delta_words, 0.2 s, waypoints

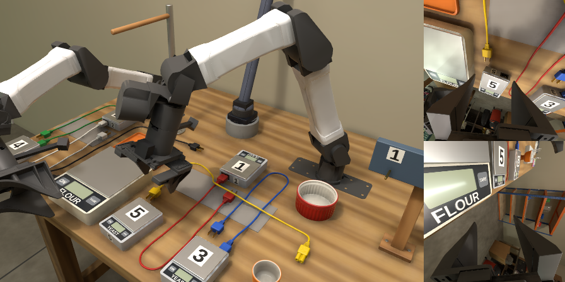R -320 507 545, 63 49 -59, 48 -85 -20, 75. L -111 499 613, -32 94 -12, 78 18 -60, 75. Camera 576, 0 55 84, 100 0 0

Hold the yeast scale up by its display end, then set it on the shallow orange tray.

R right 23 down 14 near 25 tipaway 1 cw 3 tipright 8 L tipaway 0
